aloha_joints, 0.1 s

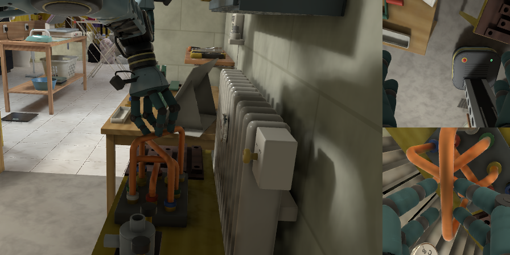R joints 105 38 -111 111 -101 88 129, 474 -185 874, 21 -30 -93, -52 77 -37, 16, tips 19 -17 131, 19 16 131, -19 16 131, -19 -16 130. L joints 122 50 -108 84 -71 99 -57, 513 288 1038, 0 0 -100, 0 -100 0, 112, tips 19 66 131, 19 -66 131, -19 -66 131, -19 66 131. Torso joints 620. Base. Camera 312 -932 1119, 29 91 -30, 96 -28 6
[2.124, 0.864, -1.887, 1.465, -1.234, 1.720, -1.001, 1.00, 0.019, 0.066, 0.131, 0.019, -0.066, 0.131, -0.019, -0.066, 0.131, -0.019, 0.066, 0.131, 1.826, 0.665, -1.942, 1.935, -1.762, 1.530, 2.246, 0.15, 0.019, -0.017, 0.131, 0.019, 0.016, 0.131, -0.019, 0.016, 0.131, -0.019, -0.016, 0.130, 0.620, 0.000, 0.000, 0.000]

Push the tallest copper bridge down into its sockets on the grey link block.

[2.124, 0.864, -1.887, 1.465, -1.234, 1.720, -1.001, 1.00, 0.019, 0.066, 0.131, 0.019, -0.066, 0.131, -0.019, -0.066, 0.131, -0.019, 0.066, 0.131, 1.848, 0.662, -1.919, 1.944, -1.732, 1.558, 2.248, 0.18, 0.019, -0.019, 0.131, 0.019, 0.019, 0.131, -0.019, 0.018, 0.131, -0.019, -0.018, 0.130, 0.620, 0.000, 0.000, 0.000]
